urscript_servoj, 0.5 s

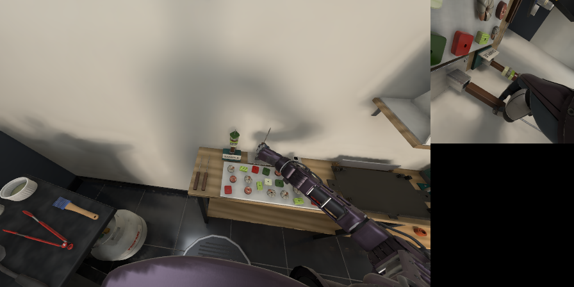R joints 22 50 -49 97 -7 5 -25, 546 -148 123, 97 5 -23, -5 100 1, 4, tips 13 27 104, 13 50 105, 5 38 53, -8 35 47, -18 35 42. Torso joints 773. Base. Head 8 52. Camera 125 8 648, 61 9 -79, 14 -99 0
servoj([0.3812, 0.8700, -0.8607, 1.6990, -0.1267, 0.0787, -0.4439])
rq_move(242)
set_thumb([0.013, 0.027, 0.104])
set_index([0.013, 0.050, 0.105])
set_middle([0.005, 0.038, 0.053])
set_ring([-0.008, 0.035, 0.047])
set_little([-0.018, 0.035, 0.042])
set_torso([0.773])
set_base([0.000, 0.000, 0.0000])
set_head([0.1399, 0.9062])

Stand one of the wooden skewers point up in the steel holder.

servoj([0.3669, 0.8471, -0.8504, 1.6654, -0.1356, 0.1016, -0.4561])
rq_move(255)
set_thumb([0.015, 0.049, 0.096])
set_index([0.017, 0.028, 0.095])
set_ring([-0.008, 0.034, 0.048])
set_base([0.000, 0.000, -0.0001])
